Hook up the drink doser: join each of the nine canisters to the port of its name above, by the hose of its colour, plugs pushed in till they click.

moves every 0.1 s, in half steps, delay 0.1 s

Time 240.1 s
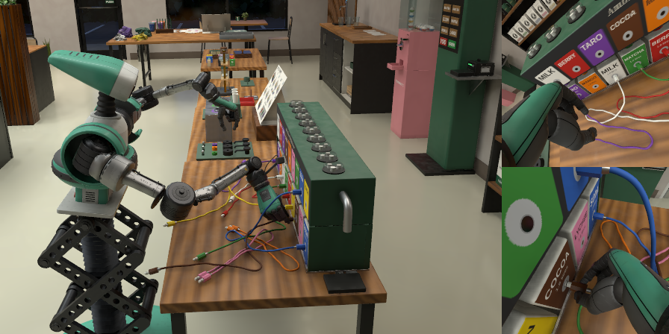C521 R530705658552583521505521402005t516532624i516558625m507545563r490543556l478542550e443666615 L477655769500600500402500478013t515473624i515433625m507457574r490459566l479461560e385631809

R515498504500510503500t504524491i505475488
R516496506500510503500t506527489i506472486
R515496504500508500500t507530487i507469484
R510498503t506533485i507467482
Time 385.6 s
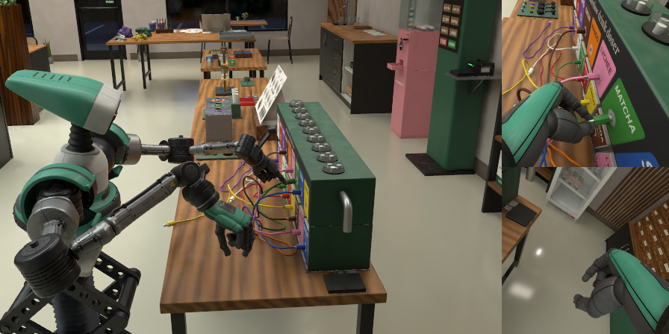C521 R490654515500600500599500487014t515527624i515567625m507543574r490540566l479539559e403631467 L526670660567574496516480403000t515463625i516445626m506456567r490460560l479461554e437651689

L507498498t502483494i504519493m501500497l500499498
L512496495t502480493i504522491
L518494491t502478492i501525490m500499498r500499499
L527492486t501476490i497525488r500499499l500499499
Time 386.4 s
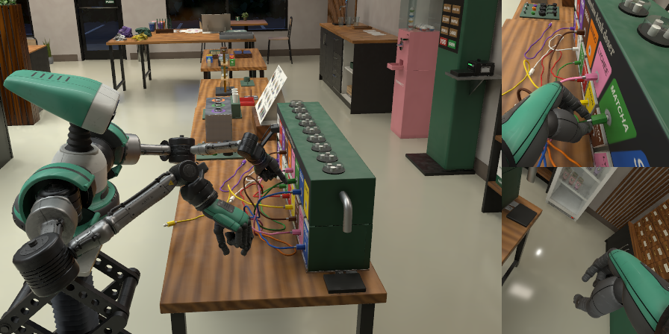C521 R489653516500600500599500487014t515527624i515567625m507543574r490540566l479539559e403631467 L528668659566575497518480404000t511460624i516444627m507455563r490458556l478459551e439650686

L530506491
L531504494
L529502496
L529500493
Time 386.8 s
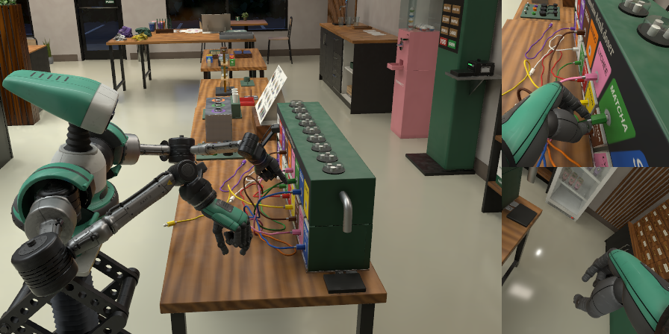C521 R489653516500600500599500487014t515527624i515567625m507543574r490540566l479539559e403631467 L528668659566575497518480404000t511460624i516444627m507455563r489457556l478458551e440650686

L527500489
L523500485
L523504485
L523506488
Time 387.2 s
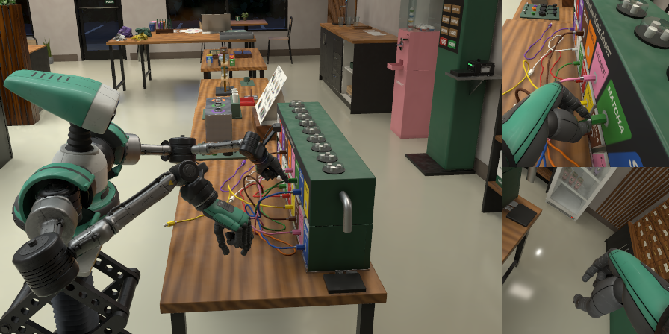C521 R490653516500600500599500487014t515527624i515567625m507543574r490540566l479539559e403631467 L529668659566575497518480404000t511460624i516444627m507455563r489457556l478458551e440650686

hold
hold
L508502494t507478491i506528488r500500501l500500501
L496500499500502500500t506492496i503514494m500501505r501502503
L494498501t505507500i500496498m500502508r500501505l501502505
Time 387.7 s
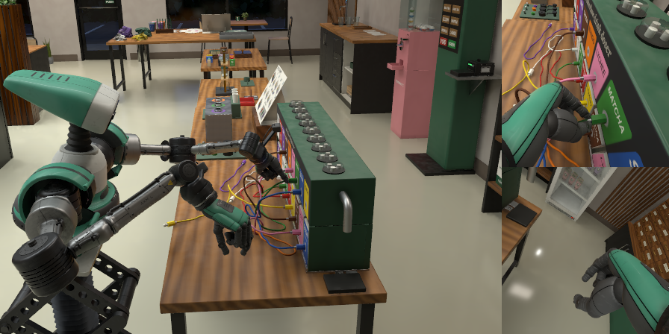C521 R490654516500600500599500487014t515527624i515567625m507543574r490540566l479539559e403631467 L529668659567574497518480404000t511460624i516444627m507455563r490457556l478458551e439650687

L496494499t504513501i499489499m500501507r500502506l501502508
L493484499t503514501i498489498
L492476504t501510501i499490499m500500502r500500502
L489470507t500503500i499497500m499500502r500500502
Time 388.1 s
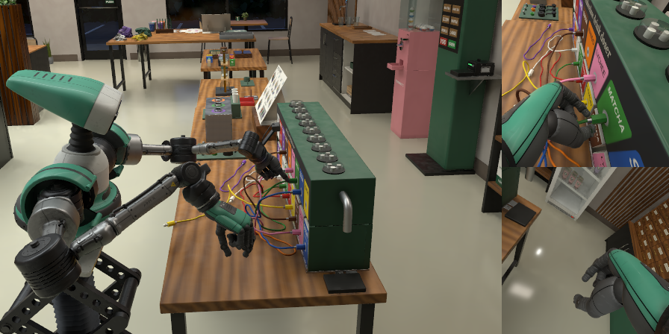C521 R491654515500600500599500487014t515527624i515567625m507543574r490540566l479539559e403631466 L528666659566575497517480403012t515472624i515434625m507456571r490459563l478461558e439650687

L486466507i500500501r500500502
L469464506502512501500m500500502r500500502l501501501e483482530
L452466507503528503500m500500502r500500502
L434470513505546504500
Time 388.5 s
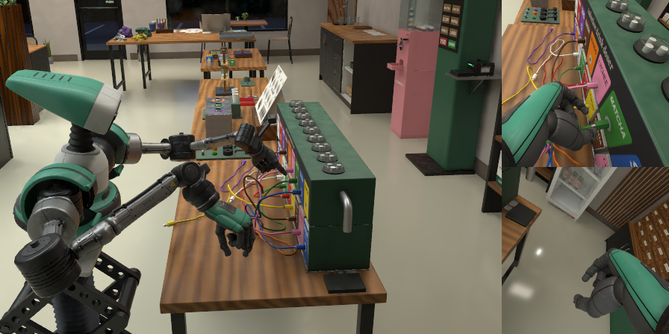C521 R491654515500600500599500487014t515527624i515567625m507543574r490540566l479539559e403631467 L523659660566575494513481403014t515473624i515432626m506457573r490459565l479461560e435647693

L426476517505560504500
L422484521506568505500
L421492523507572504500
L420500522507574504500e360464578
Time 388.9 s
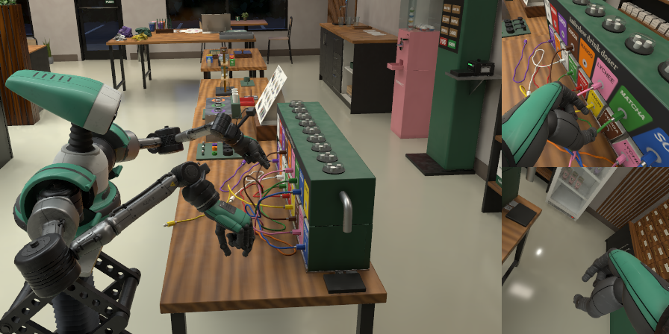C521 R491654516500600500599500487014t515527624i515567625m507543574r490540566l479539559e403631467 L508655663556578471473485405013t515473624i515433626m506457574r490459566l479461560e416645711

L421506520509574502500e350448565
L421512520509574502500
L421520520509574502500
L424526520508572499500
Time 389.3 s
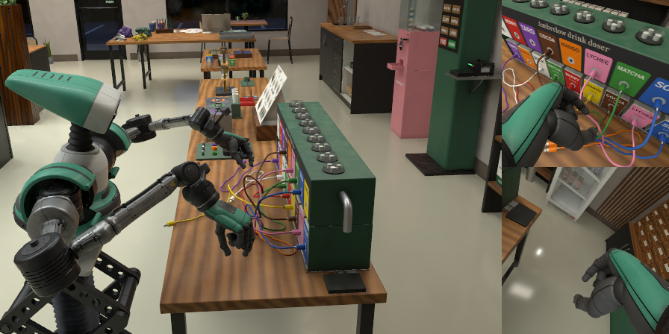C521 R490654516500600500599500487014t515527624i515567625m507543574r490540566l479539559e403631467 L489658667531582451425489434013t515473624i515433626m506457574r490459566l479461560e386633721

L425532521507572498500e380434494
L425538521505574497500
L427542522507574495500
L428548521505572494500
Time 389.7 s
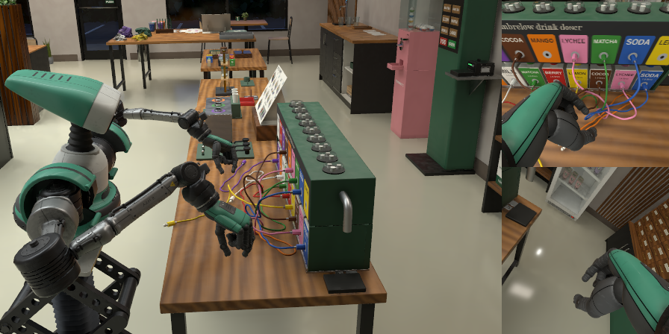C521 R490654515500600500599500487014t515527624i515567625m507543574r490540566l479539559e403631467 L475665669509583446404493473013t515473624i515433626m506457574r490459566l479461560e365622719

L428554521505572494500
L428558518504572493500
L426566517504574493500
L428574515504574493500
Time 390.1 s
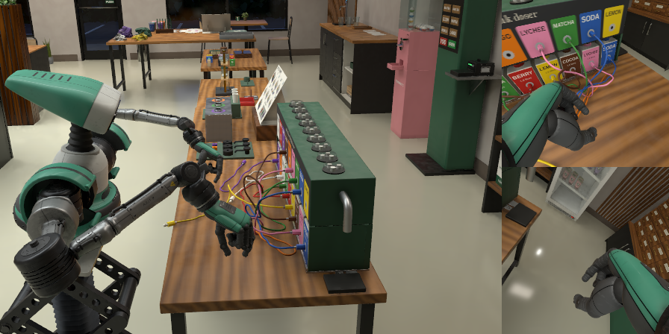C521 R491654516500600500599500487014t515527624i515567625m507543574r490540566l479539559e403631467 L459676673487585450402497521013t515473624i515433626m506457574r490459566l479461560e360623718

L429578514504574493500
L430582512504572493500
L434584510502568491500
L444578508501558493500
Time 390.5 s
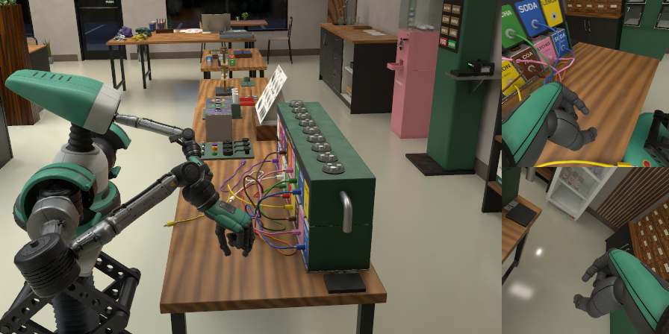C521 R491654516500600500599500487014t515527624i515567625m507543574r490540566l479539559e403631467 L444692677469587462425501566013t515473624i515433626m506457574r490459566l479461560e364627719

L455564504501544496500
L475538502501524498500
L490514500
hold
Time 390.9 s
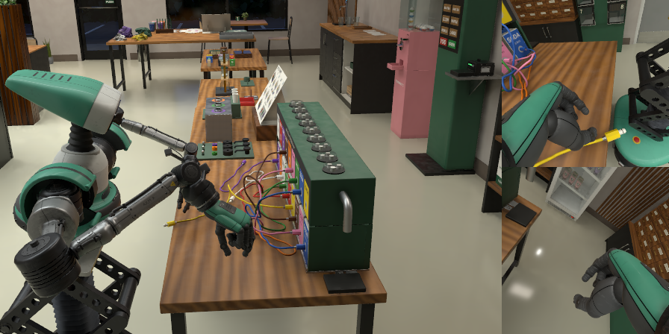C521 R491654516500600500599500487014t515527624i515567625m507543574r490540566l479539559e403631467 L436703678463588471444503583013t515473624i515433626m506457574r490459566l479461560e367629720

hold
hold
L479512501497500503500
L457528501496500505500
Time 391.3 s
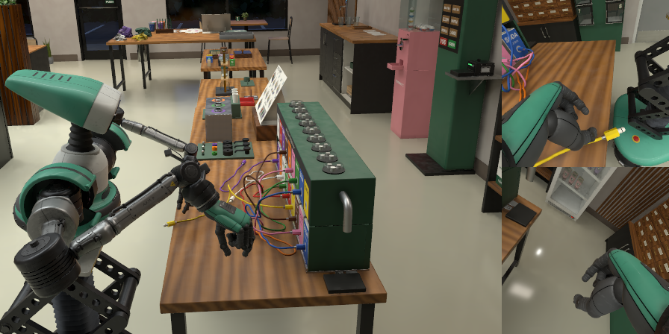C521 R491654515500600500599500487014t515527624i515567625m507543574r490540566l479539559e403631467 L435703678462588471444503583013t515473624i515433626m506457574r490459566l479461560e367628720

L452542499495502506500
L463546498496502505500
L480542499
L492534501499500502500
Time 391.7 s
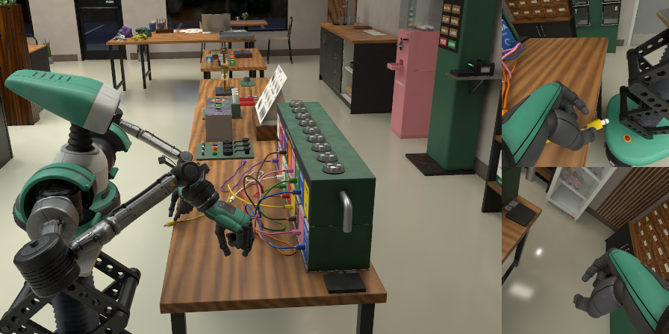C521 R490654516500600500599500487014t515527624i515567625m507543574r490540566l479539559e403631467 L427712677459586469444504583013t515473624i515433626m506457574r490459566l479461560e366628720

L500526500
L500520500
hold
hold
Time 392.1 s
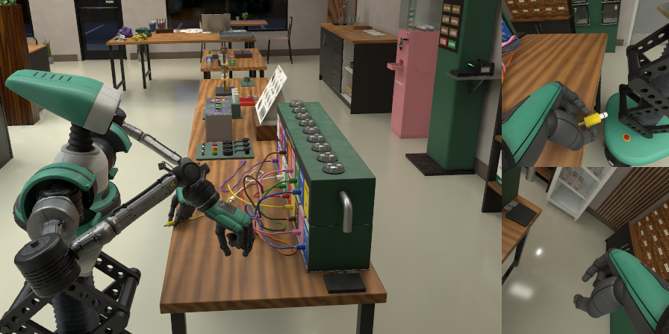C521 R491654516500600500599500487014t515527624i515567625m507543574r490540566l479539559e403631467 L426716678459585468444504583013t515473624i515433626m506457574r490459566l479461560e368629720

hold
L500500500t500496500i500506500
hold
Lt500496500i501506500
L500500500t500496500i501507499
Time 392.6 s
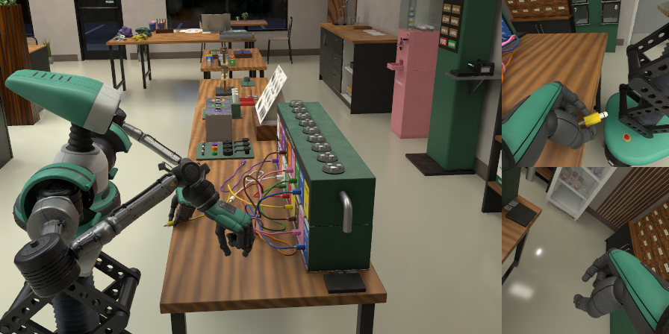C521 R491654515500600500599500487014t515527624i515567625m507543574r490540566l479539559e403631467 L426716678459585469444504583007t515470624i515438626m506457574r490459566l479461560e368629720

Lt500496500i501507500
Lt500501500i500502500
Lt501489497i502511496m500500499r500500499l500499498
Lt502477491i504522490m500500497r500500497l500500497
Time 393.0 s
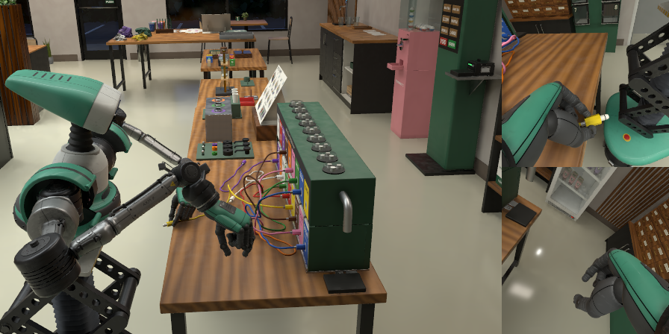C521 R491654515500600500599500487014t515527624i515567625m507543574r490540566l479539559e403631467 L426716678459585469444504583005t515469624i516442626m506457574r490459565l479461559e368629720

Lt503469486i505528485l501500497
Lt503477491i502521491m500500497r500500497l501500497
Lt504487496i498513495m500500497r500500497
Lt507488497i500512495m500500497l501500497
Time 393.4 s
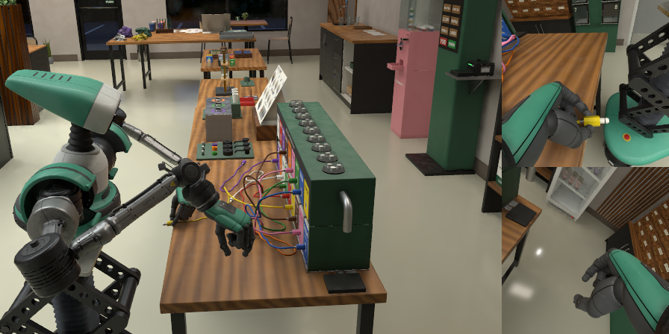C521 R491654515500600500599500487014t515527624i515567625m507543574r490540566l479539559e403631467 L426716678459585469444504583003t513467624i516442625m506457570r490459562l479461556e368629720

Lm500500497r500500497l500500498
Lt504487496m500500497l500500498
Lm500500497r500499497l500500498
hold
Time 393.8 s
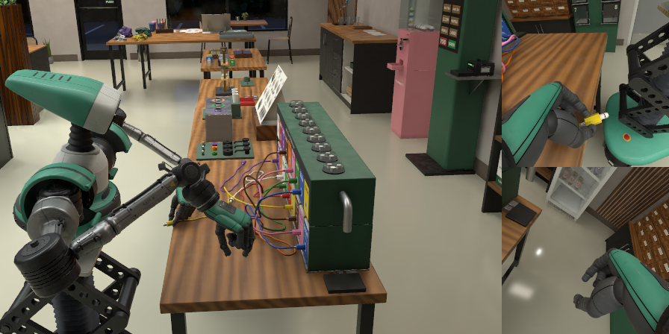C521 R491654516500600500599500487014t515527624i515567625m507543574r490540566l479539559e403631467 L426716678459585469445504583004t516468624i516442625m506456566r490459558l479461553e368629720

Lt501487496m500500497r500499498l500499498
hold
hold
L504474495i502512496m500499499r500499499l500499499
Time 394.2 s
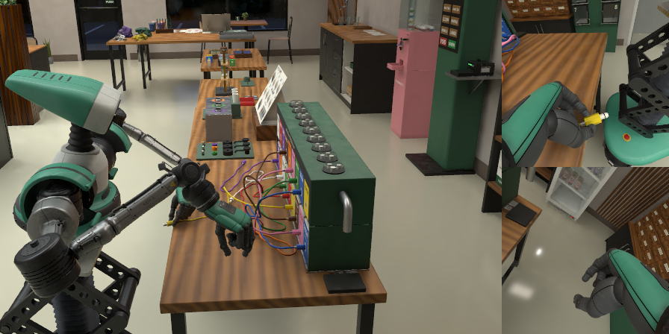C521 R491654516500600500599500487014t515527624i515567625m507543574r490540566l479539559e403631467 L426716677459585469445504583004t516468624i516442625m506456564r490459557l478460552e368629720

L509450489502496501500
L523436475505478504500e462486492
L538436461508458506500
L552440450509444508500
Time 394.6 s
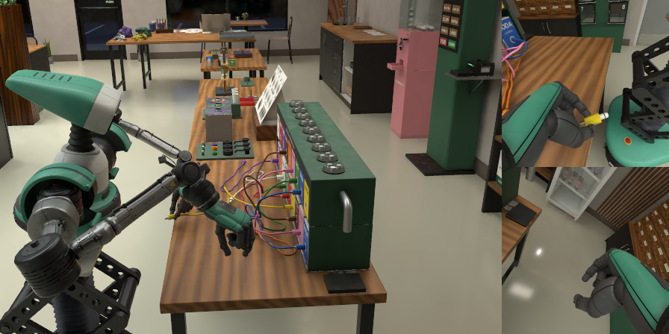C521 R490654515500600500599500487014t515527624i515567625m507543574r490540566l479539559e403631467 L431705673461586466433500574004t516468624i516441625m506455563r490458556l478459551e363627719

L556446445508440509500r499499499l500499500
L559452442507438511500
L560456440507440511500t502484495i502516494
L559460442505442512500t502481493i502519492
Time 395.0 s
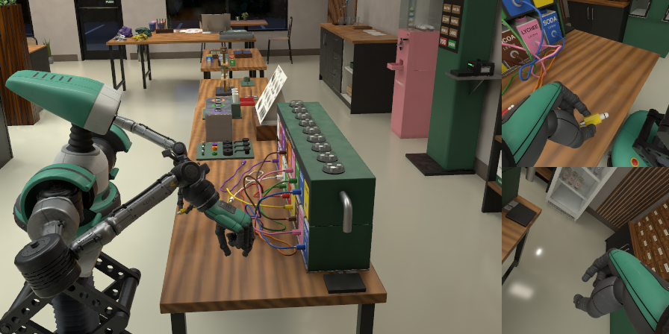C521 R490654515500600500599500487014t515527624i515567625m507543574r490540566l479539559e403631467 L443695661472586457409490541004t516468624i516441625m506455563r490457556l478458551e361623718

L559464442503442513500t503476491i504523490
L557466444501442511500t503474489i505525488
L557468444501444511500t504471487i506528486
L559470445500442513500
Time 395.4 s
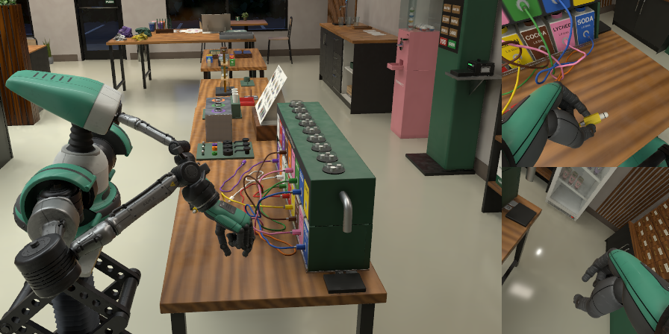C521 R490654515500600500599500487014t515527624i515567625m507543574r490540566l479539559e403631467 L457688648484585450402481499003t516467624i516442625m506455563r490457556l478458551e370625720

L563472446498440514500t504472488
L565472447497438513500
L567472447495436512500
L565474447495436512500
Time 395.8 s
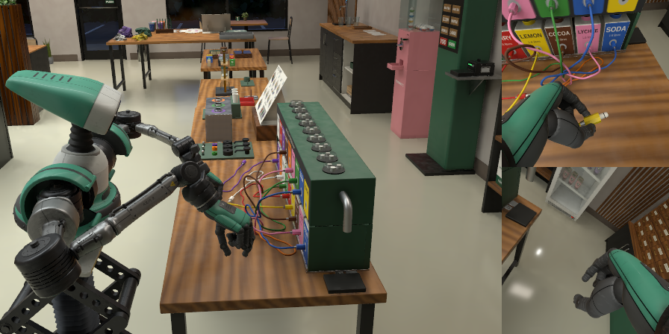C521 R491654516500600500599500487014t515527624i515567625m507543574r490540566l479539559e403631467 L469683638497583445410473465003t516467624i516442625m506455563r490457556l478458551e391640720

L563476446494438513500e633568452
L562476447493438512500
L562476450491438511500
L562478450490438509500
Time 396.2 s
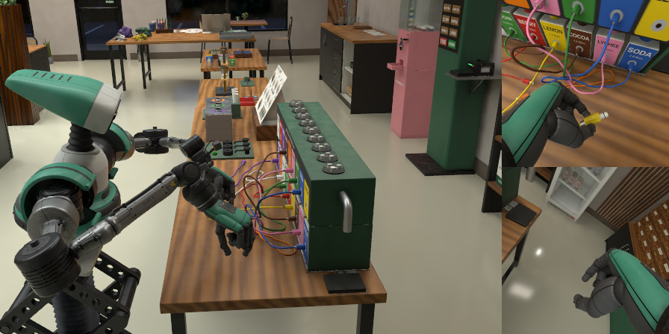C521 R491654516500600500599500487014t515527624i515567625m507543574r490540566l479539559e403631467 L484677626517580443440463429003t516467624i516442625m506455563r490457556l478458551e416651709

L564476451490440509500
L565474453488440508500t503476490i505524489m500499499
L565474456486440507500t502479492i504522491
L570476457488440505500t502482493i504519492e571492411
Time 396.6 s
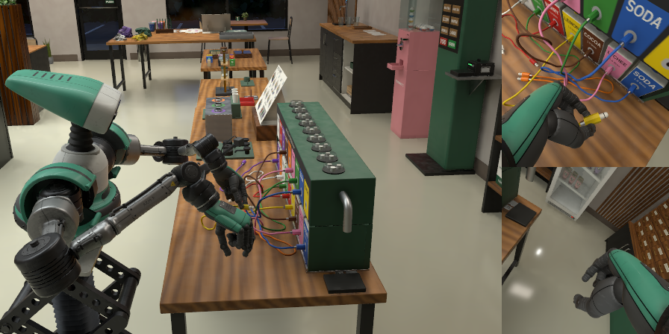C521 R491654515500600500599500487014t515527624i515567625m507543574r490540566l479539559e403631467 L498672617536577448475454415004t515467624i516441625m506455562r490457556l478458551e435654691

L576478459486440504500t501488496i502513495e564486410
L585480467489448501500i501513495e552482416
L593488476492462501500t504485496i500516494e540478424
L588492488496480499500t505482494i503519492e529476443
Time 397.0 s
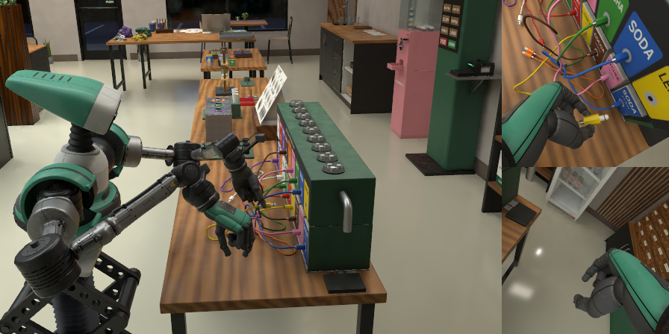C521 R491654515500600500599500487014t515527624i515567625m507543574r490540566l479539559e403631467 L514669611549575456502448415004t514467624i516441625m506454562r490457556l478458551e446651673

L578496500t505478492i503522491e519480461
L553498505498498499500t505476490i504524489e509488479
L526498506t505473489i501527487
Lt508473488i498528485
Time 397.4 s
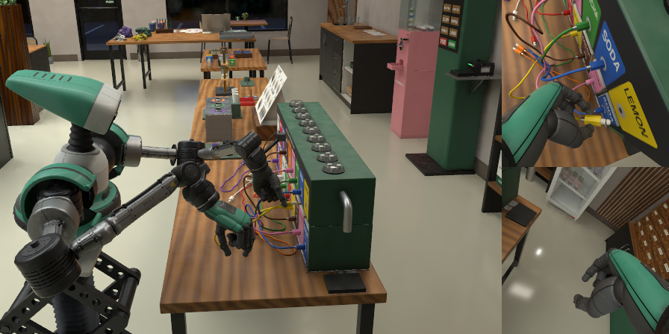C521 R491654516500600500599500487014t515527624i515567625m507543574r490540566l479539559e403631467 L525669611551575457506447415003t512466623i517442625m506454562r490457556l478458551e449648667

Lt508480492i502520491
Lt507488496i501512496
hold
L509502502
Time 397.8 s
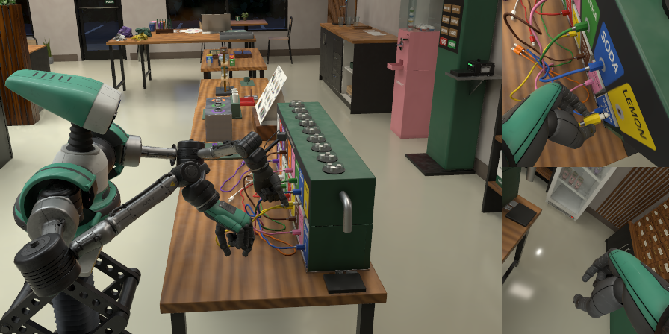C521 R491654515500600500599500487014t515527624i515567625m507543574r490540566l479539559e403631467 L525669612551574457506447415004t517467624i516441625m506454562r490457556l478458551e448648668

L517506504
L523506504
L524504502t501488497
L519502503
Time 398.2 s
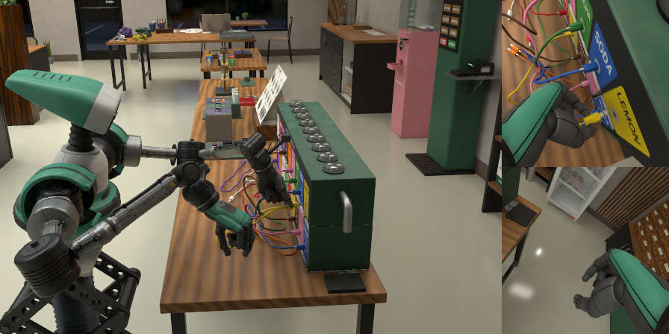C521 R491654515500600500599500487014t515527624i515567625m507543574r490540566l479539559e403631467 L530670612551574457505447415004t517467624i516441626m506454562r490457556l478458551e449647666

L514500502
L512498502
L510498500
Lt503485495i503517494
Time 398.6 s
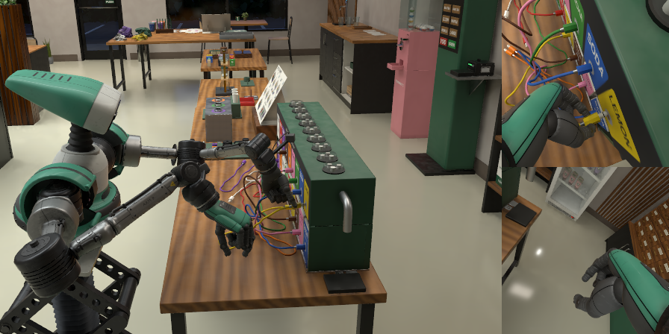C521 R490654516500600500599500487014t515527624i515567625m507543574r490540566l479539559e403631467 L532670612551574457505447415004t515467624i516440626m506454562r490457556l478458551e449647665

L507500501t504482494i504520492
Lt504479492i504523490
Lt505477491i505526488
Lt506474489i502528486
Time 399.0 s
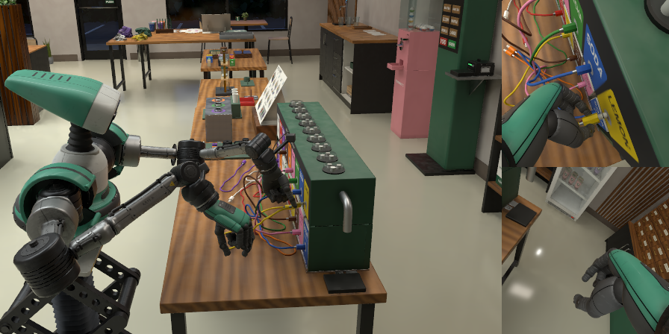C521 R490654515500600500599500487014t515527624i515567625m507543574r490540566l479539559e403631467 L532670612551574457505447415002t512466623i521442626m506454562r490457556l478458551e449646664

L502500501t509473489i500529485
L493500502t511473488i504528486
L487498500t512474489i504526487
L483500499t510481493i502518492
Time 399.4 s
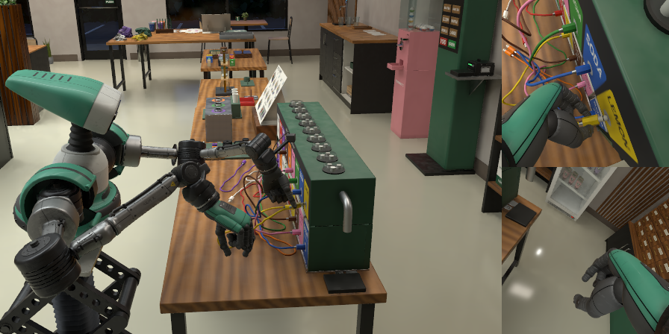C521 R491654515500600500599500487014t515527624i515567625m507543574r490540566l479539559e403631467 L531670612551574457505447415004t516467624i516442625m506454562r490457556l478458551e449647665

L483500499t507488496i501511496
Lt503487496
Lt500488496i502512496
hold
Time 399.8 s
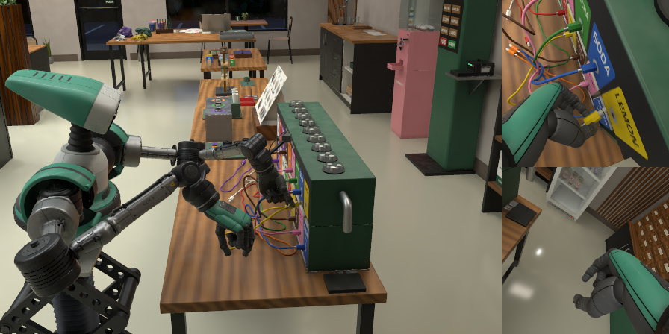C521 R491654515500600500599500487014t515527624i515567625m507543574r490540566l479539559e403631467 L529670612551574457505447415004t519467624i516441625m506454562r490457556l478458551e449648666

hold
L501500493
L503502484
L505502481
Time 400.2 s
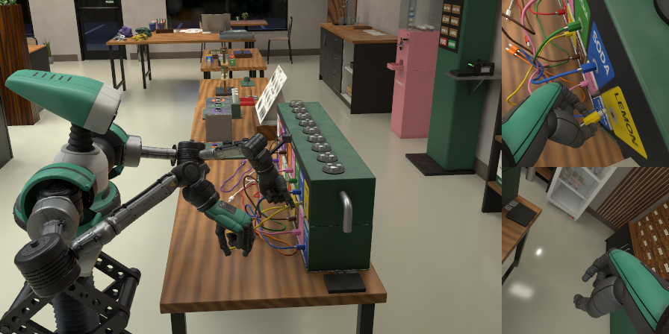C521 R491654516500600500599500487014t515527624i515567625m507543574r490540566l479539559e403631467 L529670611551574457505447415004t518467624i516441625m506454562r490457556l478458551e449648665

L507502485t499489496i502514495
L509500495
L510500498
L510500500
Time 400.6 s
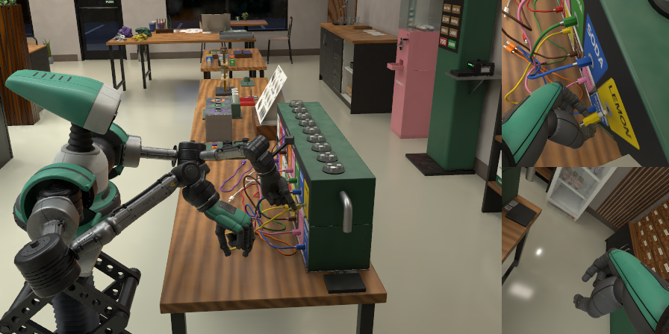C521 R491654515500600500599500487014t515527624i515567625m507543574r490540566l479539559e403631467 L531671609551574457505447415005t516467623i516441625m506454562r490457556l478458551e450647662

L507500501
L504498501t503486496i503514495
Lt504483495i503517493
Lt505480493i504520491
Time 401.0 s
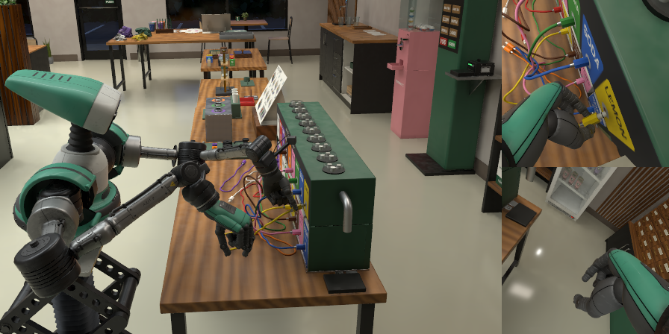C521 R490654515500600500599500487014t515527624i515567625m507543574r490540566l479539559e403631467 L532671609551574457505447415004t514467623i516441625m506454562r490457556l478458551e450647662

Lt505477492i504523490
Lt506474490i504525489
L500500500t506471488i504527487
L493500499
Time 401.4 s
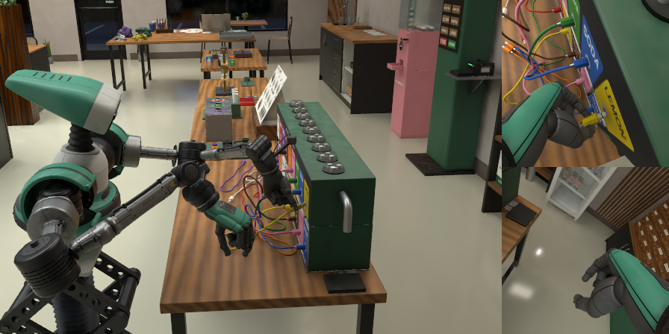C521 R491654515500600500599500487014t515527624i515567625m507543574r490540566l479539559e403631467 L532671609551574457505447415004t514467624i516442625m506455562r490457556l478458551e450647662

L487500500
L483500499
L484500500
hold
